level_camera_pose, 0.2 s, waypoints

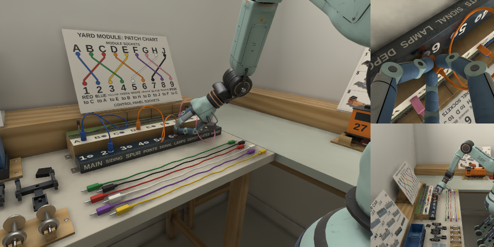R -12 267 714, -71 69 11, -69 -72 8, 7, tips 0 -7 145, 12 6 146, -12 6 146. Base. Camera 326, 1 33 94, 100 -4 0
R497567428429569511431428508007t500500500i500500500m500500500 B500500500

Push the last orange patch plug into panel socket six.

R497566428436576510424435509013t500495500i503502500m497502500
